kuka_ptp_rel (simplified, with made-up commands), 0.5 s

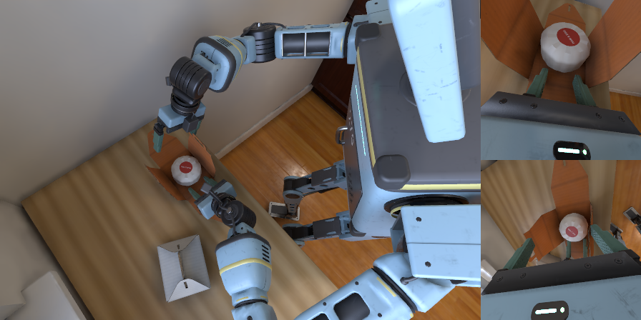R joints 86 16 -60 90 59 -92 105, 554 -24 158, 21 24 -95, -65 -69 -32, 110. L joints 84 41 -103 113 4 -37 -109, 482 56 16, 58 -55 -60, -69 -73 0, 50. Torso joints 450. Base. Camera 419 326 819, -6 -42 -90, -99 -8 11

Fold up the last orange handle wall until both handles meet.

R: PTP_REL {A1 4.02, A2 -10.99, A3 -3.34, A4 -20.82, A5 -0.28, A6 4.49, A7 -6.61}
